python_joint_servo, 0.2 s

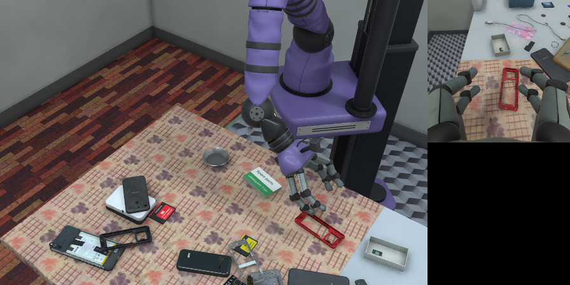R joints -42 35 17 120 71 43 -51, 153 479 88, -56 53 -64, 70 72 -1, 71, tips 18 -43 147, 18 43 146, -18 44 147, -18 -44 147. Torso joints 439. Camera 504 1180 926, -10 -74 -67, -99 13 0
arm.servo_j([-0.741, 0.604, 0.290, 2.090, 1.239, 0.749, -0.895])
arm.gripper.move(0.071)
arm.move_thumb(0.018, -0.043, 0.147)
arm.move_index(0.018, 0.043, 0.146)
arm.move_middle(-0.018, 0.044, 0.147)
arm.move_ring(-0.018, -0.044, 0.147)
torso.move(0.439)

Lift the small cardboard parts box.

arm.servo_j([-0.823, 0.681, 0.321, 1.969, 1.187, 0.761, -0.832])
arm.move_thumb(0.018, -0.044, 0.147)
arm.move_index(0.018, 0.044, 0.146)
arm.move_ring(-0.018, -0.043, 0.147)
